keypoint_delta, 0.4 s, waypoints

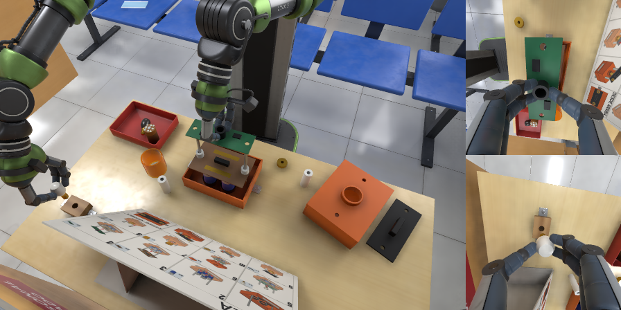R -419 576 309, 2 100 6, 18 -6 98, 18, tips 0 -17 144, 12 18 146, -12 18 146. L -40 488 403, 3 100 7, -42 7 -90, 13, tips 0 14 143, 12 -17 146, -12 -15 145. Base. Camera 693, -1 82 57, 100 2 0

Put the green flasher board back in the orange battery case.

R500500499503499515497501487t500521491i500481493m500479491 L495510498511499515502500490t500479490i500522490m500519491 B500500500
